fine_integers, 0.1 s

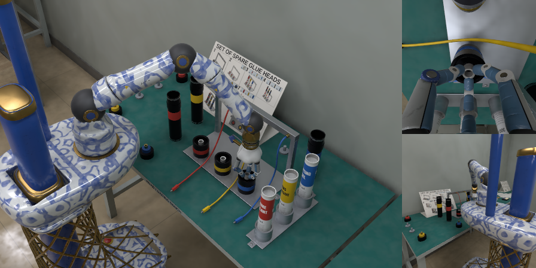R 470 -346 812, 0 0 -100, 87 -50 0, 16, tips 0 -17 146, 14 8 146, -13 7 147. Base. Camera -465 -1134 2132, 49 55 -68, 74 -67 0
46950,-34575,81221,-27150,-15733,25,1606,0,-1692,14622,1402,762,14624,-1327,744,14650,0,0,0

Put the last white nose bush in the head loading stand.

46918,-34633,80576,-27155,-15740,24,139,0,-592,14124,-10,1,13886,-93,-111,13949,1,2,0
